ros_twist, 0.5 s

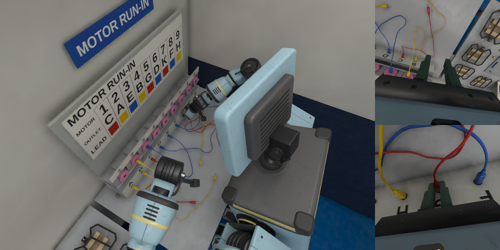R 588 -316 858, 50 0 -87, 0 100 0, 12. L 362 203 1144, 10 2 -100, -15 99 0, 30. Base. Camera 186 370 1910, 28 -49 -83, -87 -49 -1

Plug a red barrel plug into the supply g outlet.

right_twist: {linear: {x: 0.000, y: 0.000, z: 0.000}, angular: {x: 0.00, y: 0.01, z: -0.01}}
right_gripper: {position: 0.030}
left_twist: {linear: {x: 0.000, y: 0.000, z: 0.000}, angular: {x: 0.00, y: 0.00, z: 0.00}}
left_gripper: {position: 0.030}
cmd_vel: {linear: {x: -0.001, y: 0.000}, angular: {z: 0.000}}
